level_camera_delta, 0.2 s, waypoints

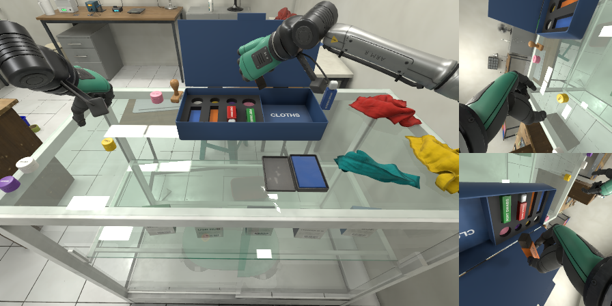R 68 242 551, 5 43 90, -89 44 -16, 10, tips 15 30 124, 15 64 125, 6 45 63, -10 43 56, -22 42 51. L -318 283 409, -47 87 17, -36 -1 -93, 35, tips 15 -12 125, 15 -81 125, 6 -43 74, -10 -40 66, -22 -39 60. Base. Head 0 44. Camera 413, 0 71 70, 100 0 0

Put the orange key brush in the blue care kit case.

R473504493489508513490t501510497i502489497m500499500r500500500l500500500 L500500500500500500501t500500500i500500500m500500500r500500501l500500500 B500500500
